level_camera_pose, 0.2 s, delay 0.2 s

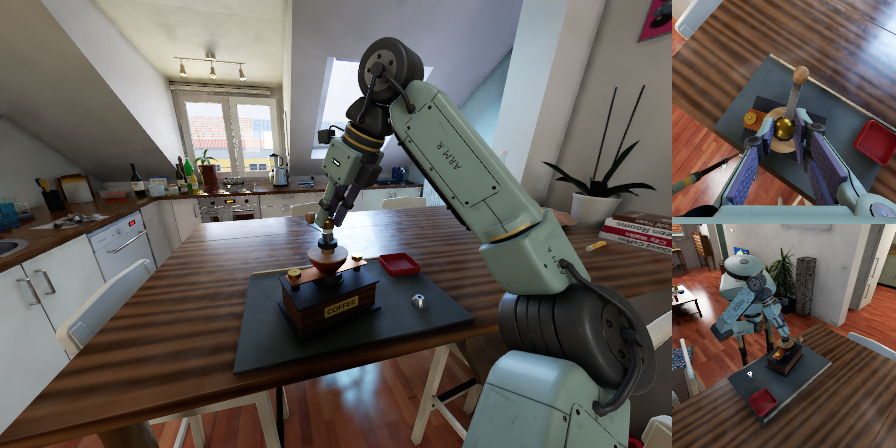R -15 127 420, -36 88 32, 67 0 74, 25. Base. Head 13 19. Camera 353, 0 33 95, 100 0 0
R496532355464588532567500574025 B500500500 E500500

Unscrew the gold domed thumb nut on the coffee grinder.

R497532356451587499499500600019
